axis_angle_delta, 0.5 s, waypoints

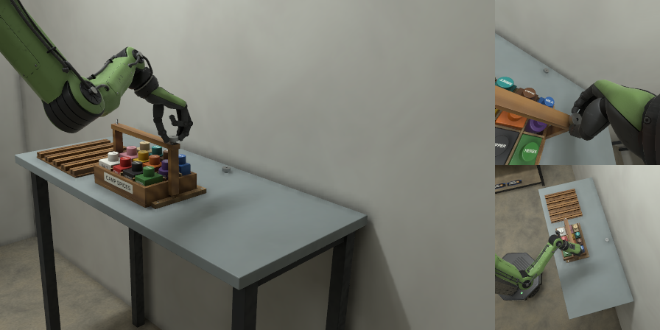R 464 -443 183, -8 -14 -99, 68 -73 5, 21, tips 14 27 124, 24 63 125, 6 64 125, -10 41 65. Base. Camera -808 -908 557, 93 19 -32, 21 -98 4

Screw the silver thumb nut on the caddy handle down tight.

position: -0.3 -0.2 0.0; rotation: 0.24 -0.21 -0.95 50.2; gripper: 0.5; thumb: 0.3 1.6 -0.4; index: -0.1 -0.4 -0.1; middle: -0.1 -0.6 -0.2; ring: 0.0 0.0 -0.6
base: 0.0 0.0 0.0
